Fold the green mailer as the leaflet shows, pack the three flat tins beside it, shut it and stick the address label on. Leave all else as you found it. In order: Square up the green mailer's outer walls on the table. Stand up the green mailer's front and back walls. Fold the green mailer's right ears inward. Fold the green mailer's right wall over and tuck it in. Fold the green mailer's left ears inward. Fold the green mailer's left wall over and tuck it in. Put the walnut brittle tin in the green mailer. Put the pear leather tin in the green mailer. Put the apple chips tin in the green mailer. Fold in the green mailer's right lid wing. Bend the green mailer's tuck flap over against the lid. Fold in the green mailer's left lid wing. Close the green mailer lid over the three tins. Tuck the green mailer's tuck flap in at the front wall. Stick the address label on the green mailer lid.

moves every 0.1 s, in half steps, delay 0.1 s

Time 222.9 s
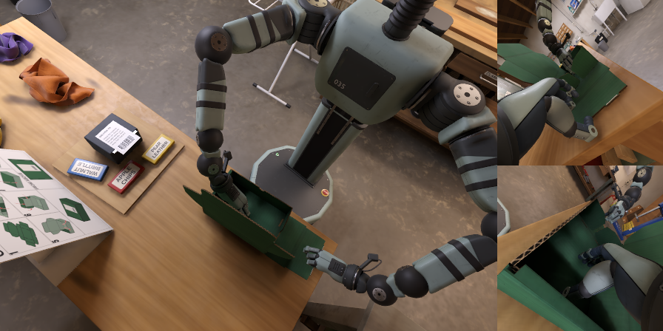C563 R509697311497600493582499442069t512499605i517580607m503580605r489583602e488606382 L567698272471594518581534452029t514489591i513432591m505463562r492466556e648618278

Rt501513501i500497500m500498500
Rt501510501i500499500m500499500
R498522508t501508501i500501500
Rt501506501i500502500m500501501
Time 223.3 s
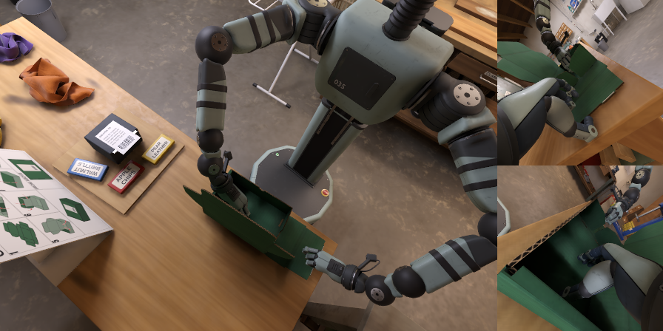C563 R509697311497600493582499443068t512499605i517579607m503580605r489583602e488606382 L567698272471594518581534452029t514489591i513432591m505463562r492466556e648618278

Rt501505500i500502499m500501500
Rt501504500i500502499m500501500
Rt501503500
Ri500503499m500502500
Rt501502501
Rt500501501i500504499
Rt500500501
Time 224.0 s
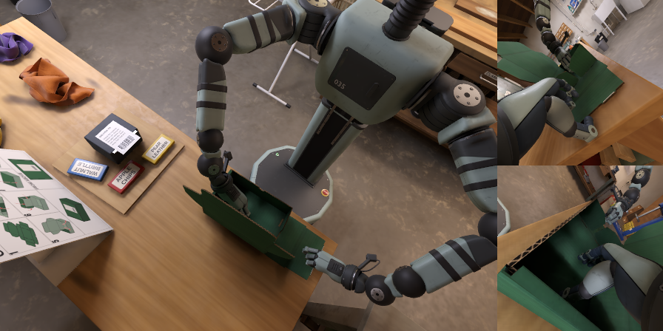C563 R509697311497600493582499443069t512498605i517580607m503580605r489583602e488607382 L567698272471594517581534453029t514489591i513432591m505463562r492466556e648618278

Rt501500500m500502501 L494498504
Rt501503500i501502499m500501500 L488500507
Rt501508501i500499500m500499501 L486500509498502502500
Rt501516501i500495501m500496501 L486500509
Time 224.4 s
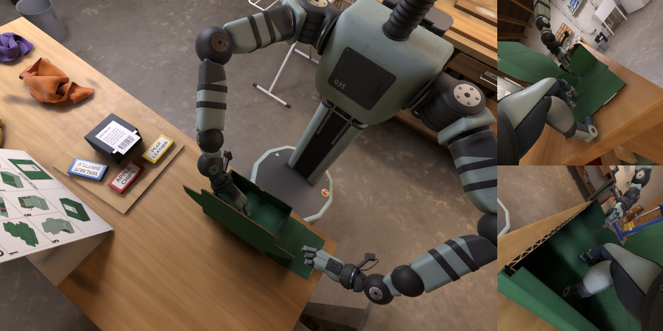C563 R509697311497600493582499443070t512498605i517579607m503581605r489583602e488607382 L566698273471594517581534452029t514490591i513432591m505463562r492466556e647618278

L490500507
Rt501515501i500497500m500497500 Lt499498500
Rt501514501 L492496508e502508502
L492492508t499497499
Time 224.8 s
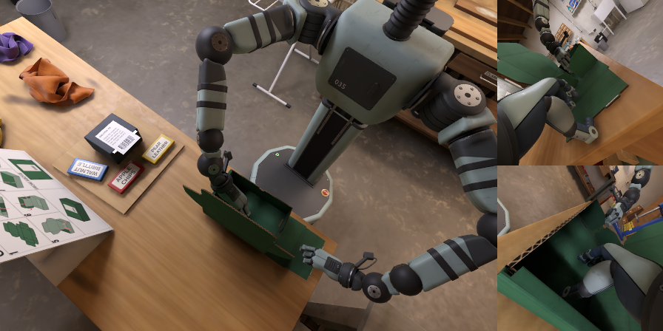C563 R509697311497600493582499443068t512499605i517578607m503581605r489583602e488607382 L565698273471594517581533452031t514491591i513432591m505463562r492466556e647618278

Rt501513501 L492492508
Rt501511501i500499500m500499501 Lt499496498
Rt501509501i500501500 Lt499495498
Rt501508501m500500501
